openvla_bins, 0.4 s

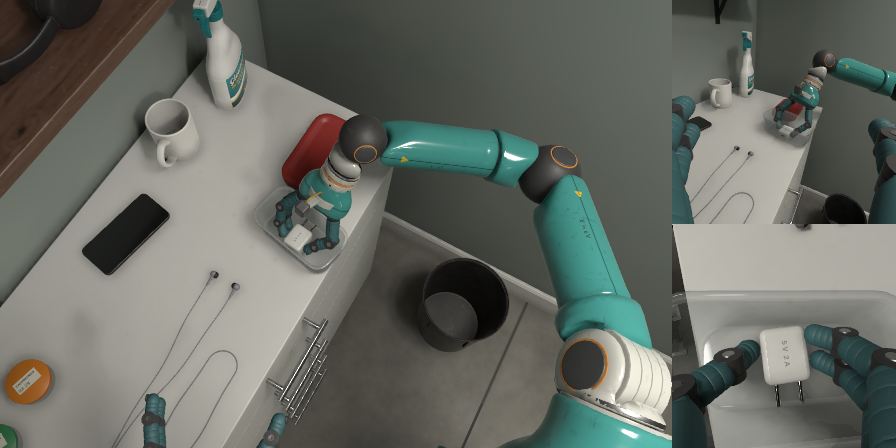R -65 22 1001, -45 62 64, -75 -65 12, 35, tips 0 -27 145, 12 23 145, -12 27 146. L -141 225 675, 14 -88 45, 99 10 -11, 126, tips 0 75 145, 12 -74 147, -12 -74 147. Camera 962, 2 -39 -92

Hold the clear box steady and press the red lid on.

139 101 94 128 128 128 98 128 124 128 128 134 129 128 131 128 128 128 128 128 128 128 255 128 128 128 128 128 128 128 128 128
